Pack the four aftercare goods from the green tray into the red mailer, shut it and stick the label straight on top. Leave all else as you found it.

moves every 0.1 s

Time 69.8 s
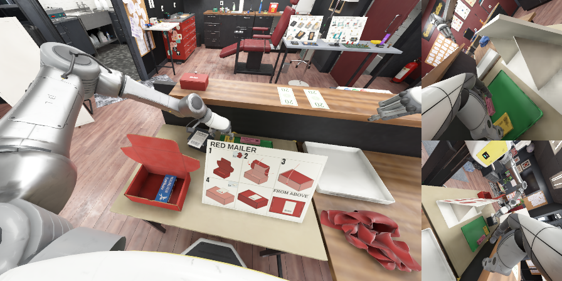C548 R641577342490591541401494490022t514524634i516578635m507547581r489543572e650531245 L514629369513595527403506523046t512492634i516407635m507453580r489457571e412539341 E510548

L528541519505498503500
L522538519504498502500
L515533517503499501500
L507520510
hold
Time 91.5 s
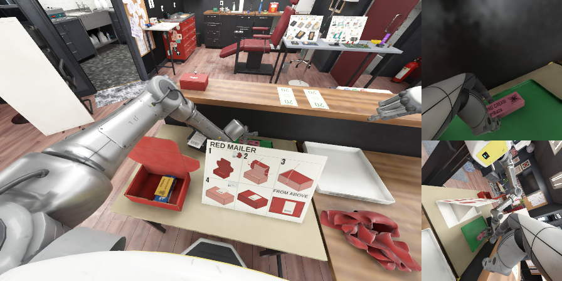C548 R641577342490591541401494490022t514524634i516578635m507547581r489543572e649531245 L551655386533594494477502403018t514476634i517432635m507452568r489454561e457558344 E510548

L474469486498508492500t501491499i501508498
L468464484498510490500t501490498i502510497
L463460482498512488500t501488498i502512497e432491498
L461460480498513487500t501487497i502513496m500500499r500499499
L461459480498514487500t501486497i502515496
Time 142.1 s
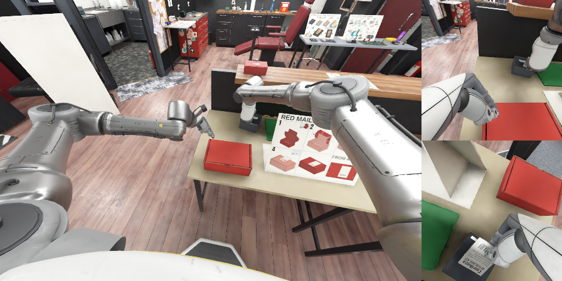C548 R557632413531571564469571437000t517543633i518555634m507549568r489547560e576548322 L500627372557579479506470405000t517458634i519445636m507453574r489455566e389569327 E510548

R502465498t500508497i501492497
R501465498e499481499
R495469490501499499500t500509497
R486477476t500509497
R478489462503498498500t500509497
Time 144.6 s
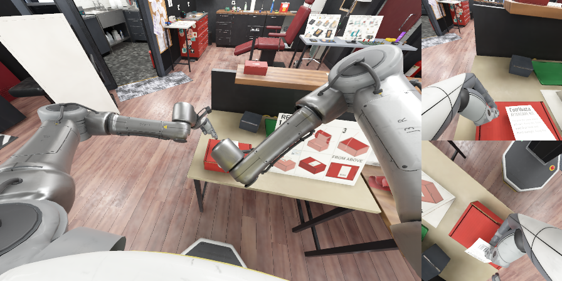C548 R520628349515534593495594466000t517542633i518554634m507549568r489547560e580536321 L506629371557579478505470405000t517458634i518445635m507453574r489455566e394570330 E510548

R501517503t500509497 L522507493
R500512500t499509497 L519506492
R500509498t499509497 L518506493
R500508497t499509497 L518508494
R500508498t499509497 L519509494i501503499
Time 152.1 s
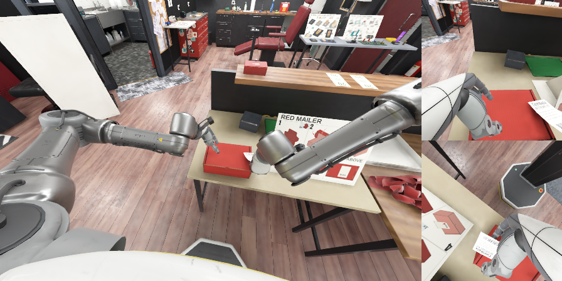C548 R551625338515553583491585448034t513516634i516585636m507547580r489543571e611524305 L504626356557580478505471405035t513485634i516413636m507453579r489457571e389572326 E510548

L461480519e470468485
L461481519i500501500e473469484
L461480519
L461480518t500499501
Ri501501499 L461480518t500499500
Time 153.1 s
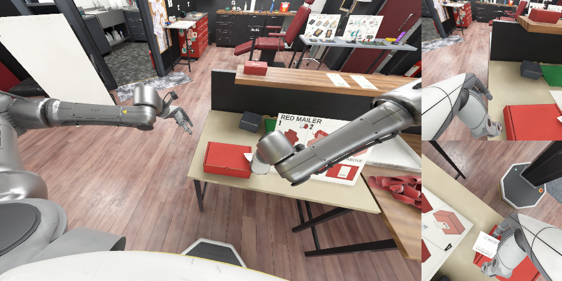C548 R551626338515553583491585448035t513516634i517586635m507547580r489543571e611525305 L475613370557579478505470405035t513484634i516414636m507453580r489457571e370551313 E510548

hold
Rt500501500i499500501 L502500498i500502500
R501500498t501503500 L510505497t500497500i500506500
R501502498 L519510497
R501503498t500504500 L524513496500499500500t500497500i500506500
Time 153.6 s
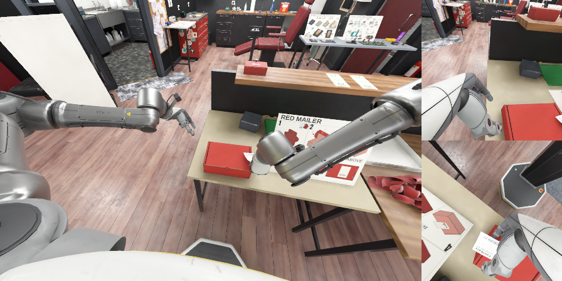C548 R551626338515553583491585448033t513518634i516586636m507547580r489543571e611525305 L479615370557579478505470405031t513482634i516418636m507453580r489457571e373554316 E510548

R501502497 L525513496t500497500i500507500e516517515
R500502497t500503500 L524512496t500497500i500507500e516516514
R500502497t500503500 L523512496t501496500i500507500e517519513
R500502497t500504500 L523513496t501496500i500508500e518518513
R500502497t500504500 L524513496501499500500t501495500i501507500
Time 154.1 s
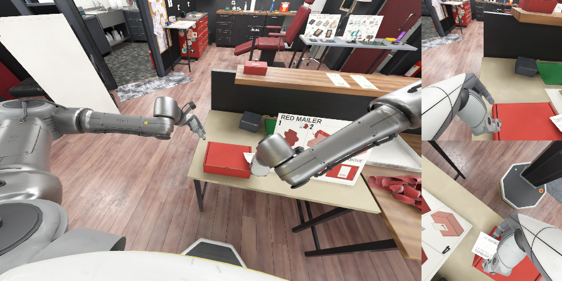C548 R551627337515553583491585448028t514522634i516586636m507547580r489543571e611526305 L491622368557579478506470405021t514478634i516428636m507453580r489457571e381563322 E510548

R500502497t501504500 L524513496t501495500i501508499
R500502497t501504500 L522512496500499499500t501495500i501508499
R500502497t501504500 L514507497t501495500
R500502497t501504500 Lt501495500i500504500
R500502497t500504500 Lt501495500i500504500
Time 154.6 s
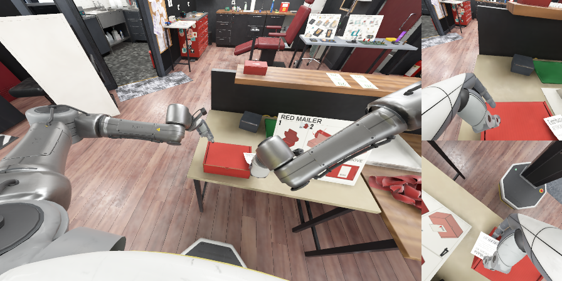C548 R551629336515553583491585448023t515528634i516586636m507547580r489543571e611528306 L500627367558579479507470405009t515470634i517438635m507453580r489457571e387570326 E510548

R500502497t501504500 Lt501495500i500504500
R500502498t500504500 Lt501495500i501504500
R500502498t500504500 Lt501495500i501504500
R500502497t500504500 Lt501495500
R500502497t500504500 Lt501495500i500503500
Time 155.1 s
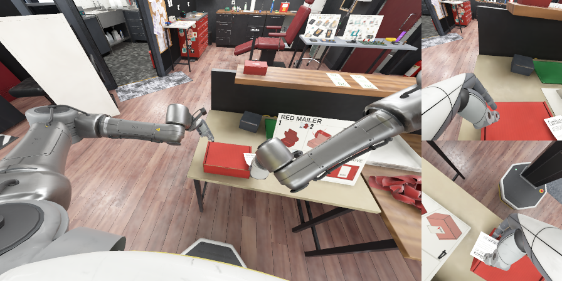C548 R551630335515553583491585448017t516534635i516586636m507547580r489543571e611530306 L500627367558579479507470405000t516463634i518444636m507453580r489457571e387570326 E510548

R500502497t500504500 Lt501495500
Rt500504500 Lt501495500
R500501498t500504500 Lt501495500
R500499498t500504500 Lt501495500
R500494499t500504500 Lt501496499i501505499r500500499
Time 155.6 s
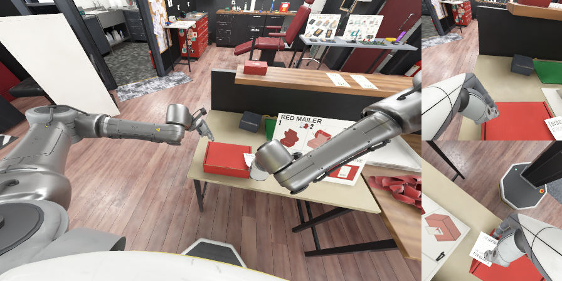C548 R551631334515553583491585448011t517540635i516586636m507547580r489543571e611530306 L500627367558579479507470405000t517457635i518444636m507453580r489457571e387570326 E510548

R500488499t501504500 Lt500495498i501506498m500500497r500499497
R500486499t501504500 Li501505498r500500497
R500485499t500501500i500499500e498483497 Lt500496499i500502500m500500497r500499497
R500486499t500503498i501494499m500500499r500500499e495479498 Lm500500499r500500499
R500486499t500507497i501490499m500500496r500500497e493478498 Lm500500501r500500501
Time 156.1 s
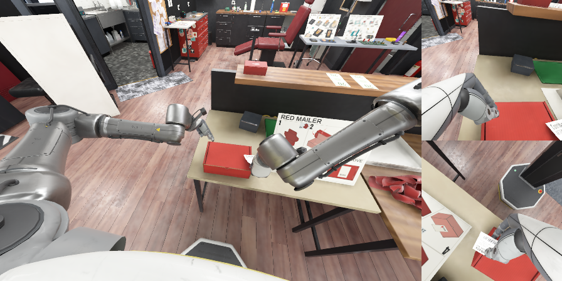C548 R551624334515553583490585448006t518544634i516585636m507547580r489543571e610523305 L500627367558579479507470405000t517458635i518445636m507453577r489456568e387570326 E510548

R501491499t501509496i501489498e496485498 Lt501493498i501505498m500500499r501500500
Rt500507497m500500497r500500497 Lt501494498m500500498r500500499
Rt500506498i500494499m500500497r500500497 Lt501495498r500499498
Rt499503500m500500497r500500497 Li501505499m500500498r499499498
Rt499502500m500500497r500501497
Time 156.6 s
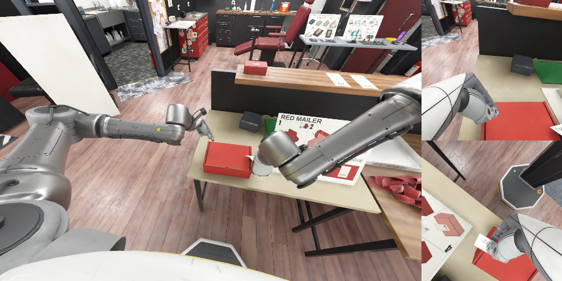C548 R551622334515553583491585448000t519554631i517572634m507547574r489543566e609519304 L500627367558579479507470405000t517457634i518444636m507453575r489455567e387570326 E510548

Rt499502500i500498500m500500497r500501497 Lm500500499r500500499
Rt499503500i500497500m500500497r500501497
Rt499503500m500500497r500501497 Li501504499
R499499499t499504500i500497500m500500497 Lt501496499
R492496504503502499500t500504499i501496499m500501498r500501498
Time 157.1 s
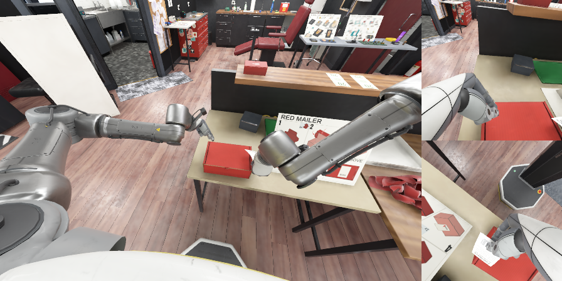C548 R551622334515553583491585448000t520556632i517571634m507547570r489545562e609519304 L500627367558579479507470405000t517457634i519444636m507453574r489455566e387570326 E510548

R485492509505503499500t500504499m500501498r500501499
R480492511506504499500t500505499i501495499m500501499r500502499
R478493510506504499500t499505499
R476497507506503499500t499504499 Lt501496498
R474500505505503499500t499504498i500494498
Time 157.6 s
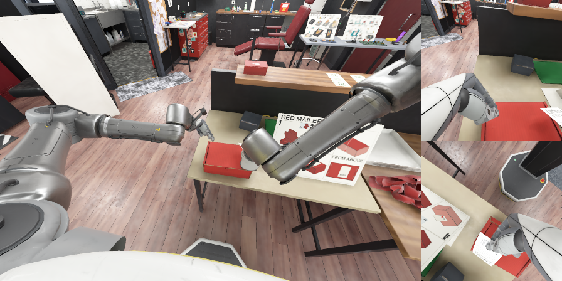C548 R541619340522545587489590457000t520558632i517570634m507549568r489547560e597520312 L500627367558579479507470405000t517457634i519445636m507453574r489455566e388570326 E510548

R472502505504503499500t500504498 Li500503499
R472502505504502499500t500505498
R473502504504502499500t500505498
R473503504504502499500t500505498i501495499
R473503504504502499500t499505498
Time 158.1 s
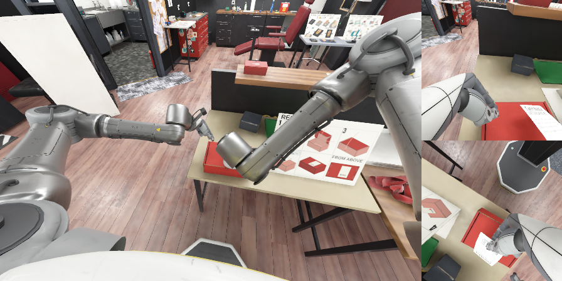C548 R526620343527538589490593464000t520558632i517570634m507549568r489547560e579524319 L500627367558579479507470405000t517458634i519446635m507453574r489455566e388570326 E510548

R475502504504502499500t499505498
R484501502503502500500t499505498i501494499 Lt501496499
Rt499505498 Li500501499
Rt499505498
Rt500505498
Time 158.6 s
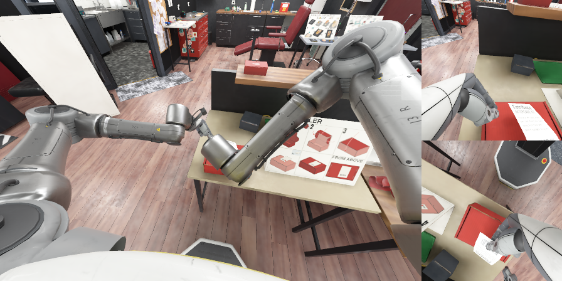C548 R520621345529534589489594468000t520557632i517570634m507549568r489547560e571527321 L500627367558579479507470405000t517459634i519447635m507453574r489455566e388570326 E510548

Rt500505498 Lt501496499i500499500
Rt500505498
Rt500505498 Lt501496498m500500501r500500501
Rt500505498
Rt500505498
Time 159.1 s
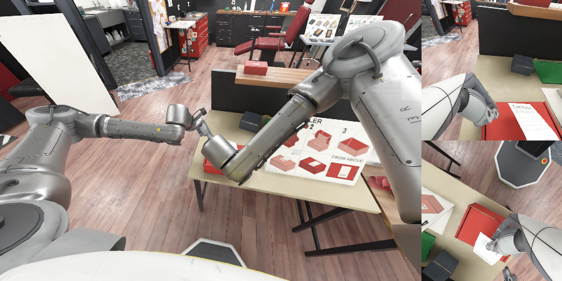C548 R520621345529534589489594468000t520557632i517570634m507549568r489547560e571527321 L500627367558579479507470405000t517459634i519447635m507453575r489455567e388570326 E510548

Rt500506498 L501499499500501501500i500499500
R501499499499500499500t500506498 L502499500500507501500m500500499r500500499
R501499499499500497500t500506498 L503499501500514500500
R500499499498500496500t499505498 L504499503500518500500
R500499499498500496500t499505498 L504499503501519500500e506480508
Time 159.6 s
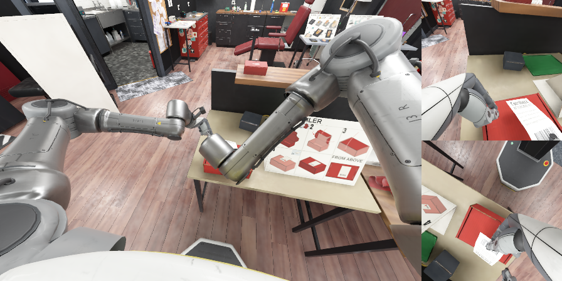C548 R520621345530535589494594465000t520558633i517570634m507549568r489547560e569526321 L501627368552579468487470405000t517460634i519447635m507453574r489455566e388566327 E510548

R501499499498501496500t499505498 L504498502501519500500
R501499499498501496500t499505498 L504499502500518500500
R500502500498501495500t499505498e487499501 L505500502500518501500t501496499
R499506502498501494500t499506498 L506500501500519501500
R499509504497501493500t499506498 L507501501500519500500i500498500
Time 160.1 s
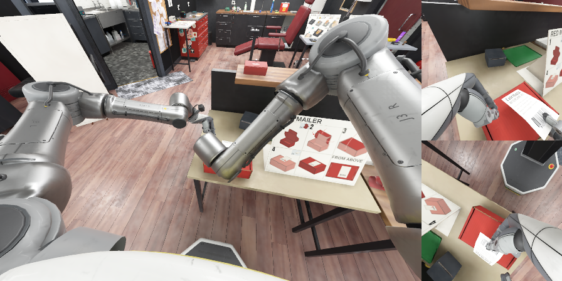C548 R519623346535535587502592462000t520557633i517570634m507549568r489547560e563525322 L503628368538579452456470415000t517460634i519447635m507453574r489455566e394556332 E510548

R499510504497500493500t499506497 L507502501500519500500
R499510504497500494500t499506497 L508502500501519500500
R499510503497501494500t499506497 L509502499501518501500i500498500
R499509501498501496500t499505498 L512503498500512501500i500498500
R500508500t499505498 L515505497500506500500t501496498i500498500
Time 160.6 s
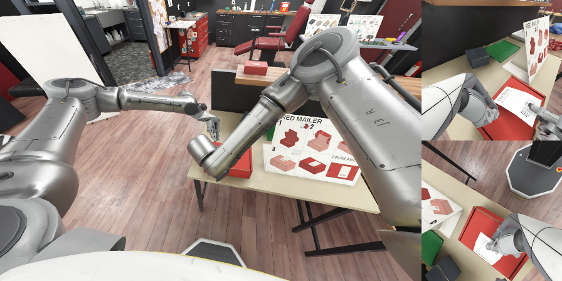C548 R519629348540535585511590457000t520558632i517570634m507549568r489547560e556529323 L507630368523579444434470431000t517460634i519447635m507453574r489455566e403556337 E510548

R501509499t499505498 L517507495i500498500
R501509498500499500500t499506498 L519508495i500498500e516505506
R500510497t499506498 L519508495t501497499
R500511496500500500500t499506498 L519508496
R500511496t499506497 L518509496
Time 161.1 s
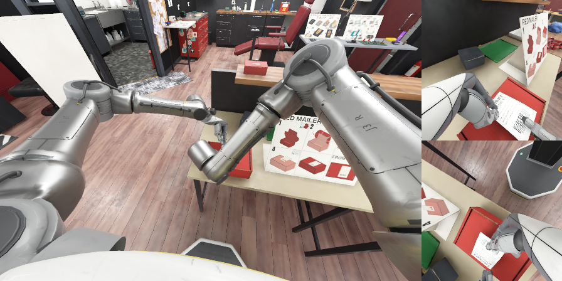C548 R519634347539535585511590457000t520558633i517570634m507549568r489547560e554533323 L516634366523579444434470431000t517460633i519447635m507453574r489455566e411558340 E510548

R500510496t499506497 L517509496
R501506497t499506497 L512505496
R501502498t499506498
Rt499505498 L501499498
Rt499506498 L500499499
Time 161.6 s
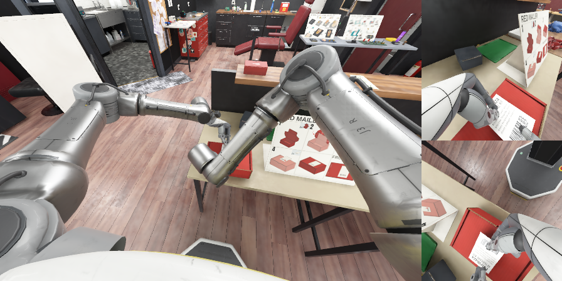C548 R518637346539535585511590457000t520558633i517570634m507549568r489547560e554536324 L520637366523579444434471431000t517460633i519447635m507453574r489455566e415561341 E510548

Rt499506497
Rt499506497 L502503499
Rt499506497 L504508498
Rt499506498 L504510498
Rt499506498 L503509498
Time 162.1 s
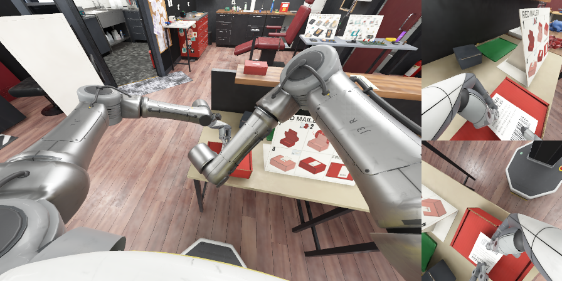C548 R519637346539535585511590457000t520558633i517570634m507549568r489547560e554536324 L521640366523579444434471431000t517460633i519447635m507453574r489455566e416563341 E510548

Rt499506498 L502508498
Rt499506497 L501507499
Rt499506497 L500505499
Rt499505498i501495499 L500505498i500497500
Rt499502500i500498500 Li500496501
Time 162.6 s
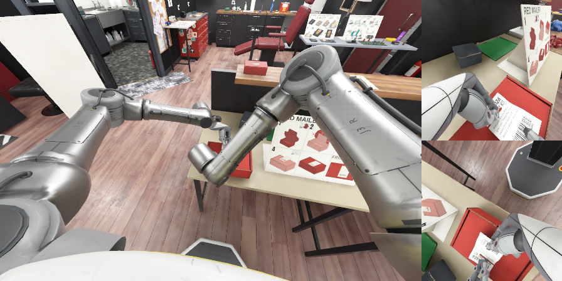C548 R519637346539535585511590457000t520558632i517570635m507549568r489547560e554536324 L521642366524579444434471431000t517461634i520449634m507453574r489455566e417565341 E510548

Rt500500501i500501500 Li500495501
Rt500499500 Li500495501
Ri500502500
Rt500499499
Rt499497500i500503500 Lt501496499
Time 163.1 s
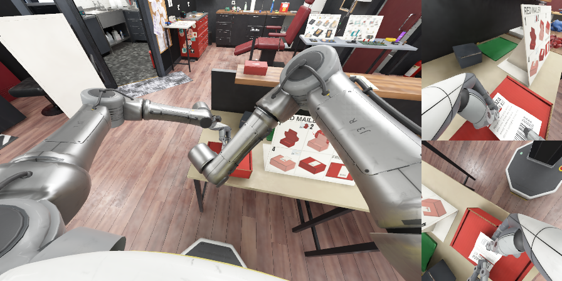C548 R519637346539535585511590457000t520557632i517572635m507549568r489547560e554536324 L521642366524579444434471431000t517461634i520449634m507453574r489455566e417565341 E510548

Rt498490501i500507500m500500502r500499503 Li500494501
Rt497485502i499510501m500499506r500499505
Rt497483502i499510501r500499506 Lt501496498
Rt497484501i499508501m500500507r500499506 Lt501497498
Rt498489500m500500506r500499505 Li499494501
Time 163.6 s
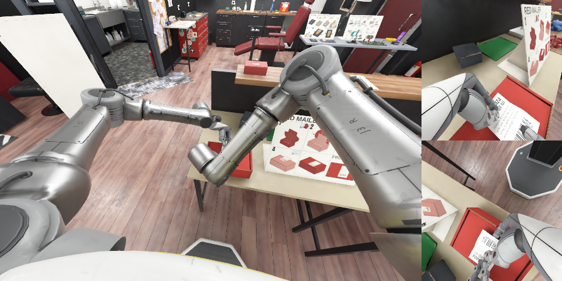C548 R519636346539535585511590457013t516536635i516582636m507548575r489545567e554536324 L521642366524579444434471431000t517462633i520449634m507453574r489455566e417565341 E510548

Ri500504500m500499506r500498504 Li499494501
Rr500498503 L500498497
Ri501503500m500500502 L500492496i500494501
Ri501502500 L500488491e498490501
L499488485t501494498i500499499
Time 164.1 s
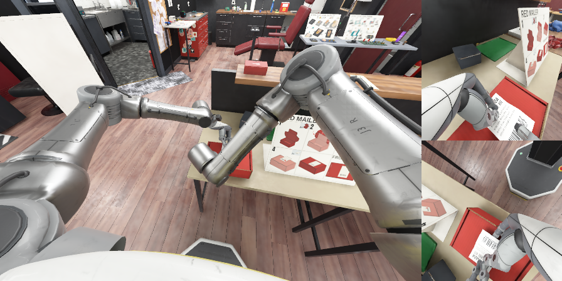C548 R518636346539536585511590457017t516532634i516582635m507547580r489543571e554536324 L521639364523580444434471431000t517461632i520447635m507453574r489455566e416563341 E510548

L498492482t502490497i501504497m500500498r500499498
Ri500502500 L498496482t501492498i500501498m500500497r500499497
R501500500 L499502487t500498500i499496500m500500497
Ri500501500 L499506493r500500499
R501500501i499501500 L500508497t498511502i499492502m500500509r500502508
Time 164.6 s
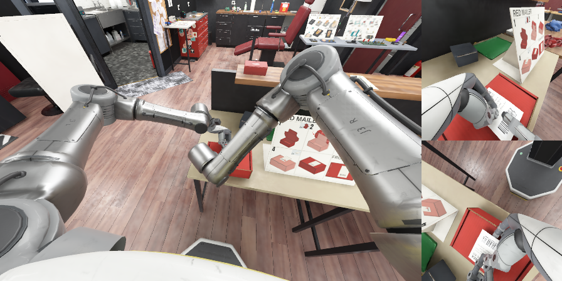C548 R519637347539536585511590457017t516532634i517582635m507547580r489543571e554536324 L520640358523580444434471431000t517458632i519443635m507453571r489455563e412562340 E510548

L501508499t499509501i500496501
Ri499501500 L501508499t499506501i500498501
R501500500 L501507499t500501501i500500501
L500507498t500500501i499500501
L499507498t500499501i499499501
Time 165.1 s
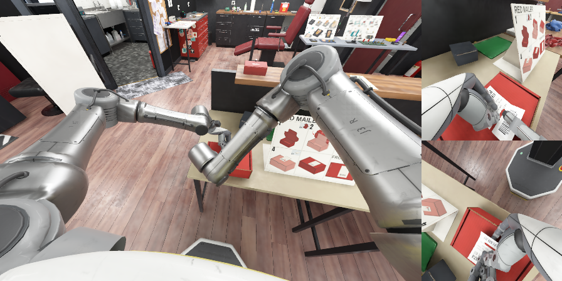C548 R519637347539536585511590457016t516532634i516582635m507547580r489543571e554536324 L520642359524579444433471431000t516466634i520446635m507453580r489456571e413564340 E510548

Ri499500500 L499508497t500498500
Lt501497500
L498506497t501496500i499496501
Ri500501500 L498506497
Lt501496500
Lt501495500
Lt501495500
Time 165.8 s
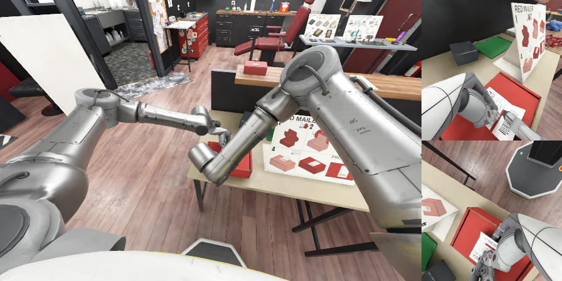C548 R519637347539536585511590457016t516532634i516581635m507547580r489543571e554536324 L520643359524579444434471431000t516462635i520449634m507453580r489456571e413565340 E510548

Lt501494500
Lt501493499
Ri500501500 Lt501493498i499499501m500500499r500500499
Li499500500m500500497r500500497
Lm500500496
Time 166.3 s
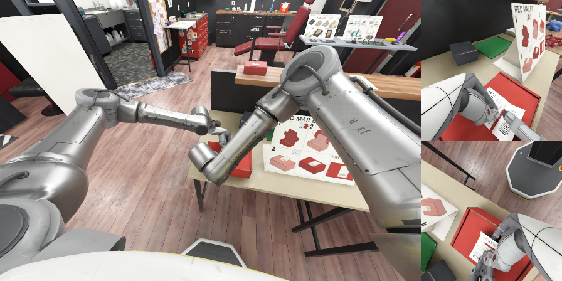C548 R519637347539536585511590457016t516532634i516581635m507547580r489543571e554536324 L521643359524579444433471431000t517461635i519449634m507453578r489456569e413565340 E510548

Lr500500497
Li500498501m500500497r500499497
Lm500500497
Lt501494498
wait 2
Lt501494498
Li499497501
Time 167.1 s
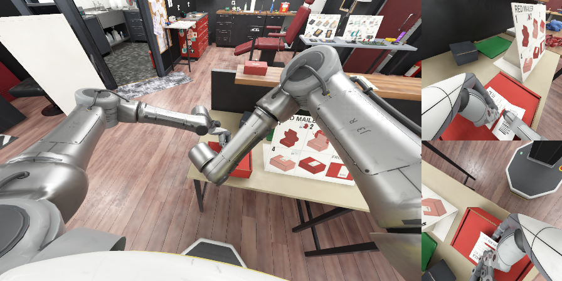C548 R519637347539536585511590457016t516532634i516581635m507547580r489543571e554536324 L520643359524579444434471431000t516462635i520450634m507453574r489455566e413565340 E510548

Li499496501
Lt501494498
Li500496501
Li500495501
Li500495501
hold
Li499494501
Lt501494498i499494501
Li499494501
Li500494501
Lt501494498i500494501
Li500493501
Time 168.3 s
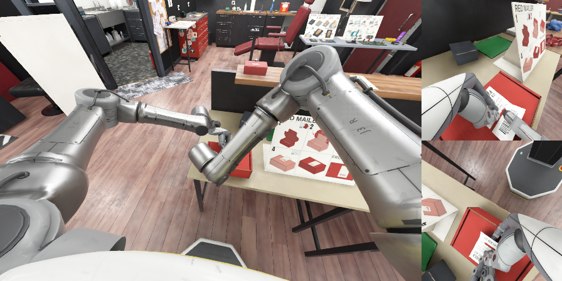C548 R519637347539536585511590457016t516532634i516581635m507547580r489543571e554536324 L520643359524579444434471431000t516463634i520451634m507453574r489455566e413565340 E510548

Li499493501
R501499499 Lt501495498i499493501
R500499498i499501501 Li499493501
R500499496 Li500493501
R500499495 Li500492501
R500499495i500499500
R500498494
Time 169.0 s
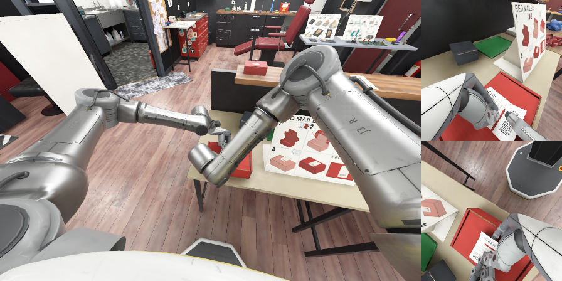C548 R519637346539535585511590458017t516532634i515583636m507547580r489543571e554536324 L520643358524579444434471431000t517462634i521450633m507453574r489455566e413565340 E510548

R500498494i501498499 Lt501496499
R499498493 Lt501493498i499498501
R499499493 Lt502488497i500503500m500500498r500500498
R500499494 Lt502486497i500504500m500500497r500499497
Ri500499500 Li500505499m500500497
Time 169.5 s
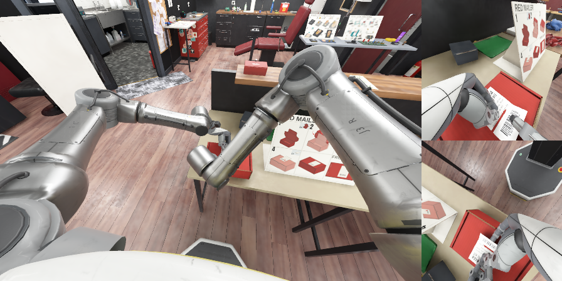C548 R518636344539535585511590458016t516532634i516581635m507547580r489543571e553536324 L520643359524579444434471431000t517460634i520450633m507453572r489455564e413565340 E510548

Ri500498500 Lt503486497m500500497r500499497
Ri500497500 Li500505498m500499497
Ri500497500 Lt503485496r500499498
Ri500497500
Ri500497500 Li500506498
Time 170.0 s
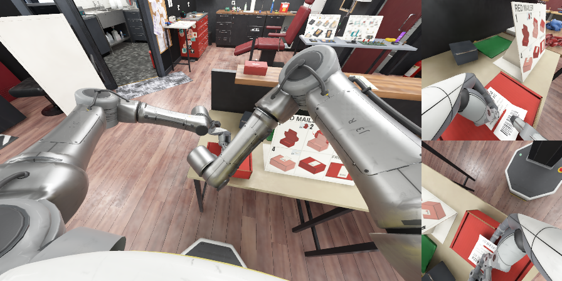C548 R518636344539535585511590457015t516532634i517578635m507547580r489543571e553536324 L520643359524579444434471431000t517460635i520450633m507452568r489454561e413565340 E510548

Ri500497500 Lt503485495
Ri500497500
R501500500i500497500 Lt502483495i500506498
Ri500497500 Lt502483495
Ri499496500 Lt502483495
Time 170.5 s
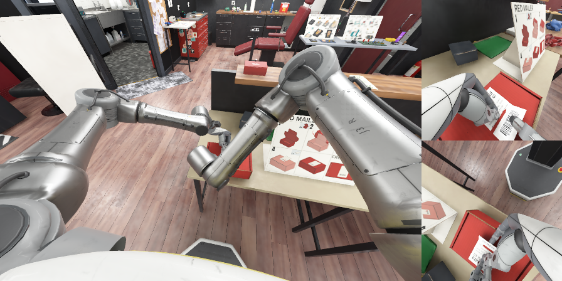C548 R518636344539535585511590457013t516532634i517574636m507547580r489543571e553536324 L520643358524579444434471431000t516462635i519452633m507452568r489453561e413565340 E510548

Lt502489498i500498501m500500502r500501501
Ri500497500 Lm500501505r500502504
R500499497i500498500 Lt501490498i499496501m500501506r500502506
R500499496 Lt502492498i499493502m500501507r500502506
R500500495 Lm500500506r500501505
